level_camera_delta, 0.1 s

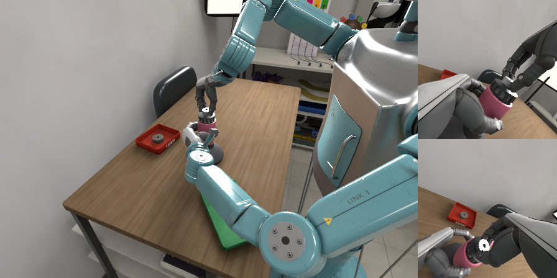R -5 348 639, -1 100 0, -59 -1 81, 21, tips 15 27 124, 24 63 126, 7 63 125. L -6 425 640, 53 22 82, 84 0 -54, 52, tips 15 -12 124, 21 -78 125, 4 -78 125. Base. Camera 541, 0 59 81, 100 0 0

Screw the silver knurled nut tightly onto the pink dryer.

R499500499500516500485t505514497i498489496m499497499 L499500500500500500486t504462491i499525495m500514497
